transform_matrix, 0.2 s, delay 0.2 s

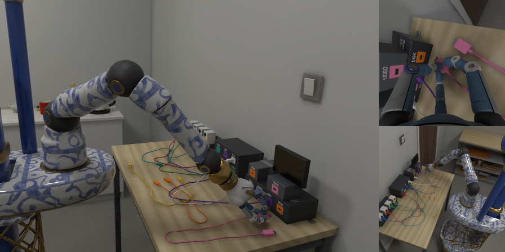R 608 -380 37, 68 -21 -71, -68 20 -71, 10, tips 0 -7 141, 15 3 144, -16 3 144. Base. Camera 59 -1050 547, 38 88 -27, 92 -39 4
matrix: -0.289 -0.678 0.676 0.608 -0.957 0.195 -0.213 -0.380 0.013 -0.708 -0.706 0.037; gripper: 0.010; thumb: 0.000 -0.007 0.141; index: 0.015 0.003 0.144; middle: -0.016 0.003 0.144
base: 0.000 0.000 0.000

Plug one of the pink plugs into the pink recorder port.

matrix: -0.289 -0.679 0.675 0.608 -0.957 0.196 -0.213 -0.380 0.012 -0.708 -0.706 0.049; gripper: 0.000; thumb: 0.000 -0.006 0.140; index: -0.003 -0.002 0.135; middle: 0.003 -0.001 0.134
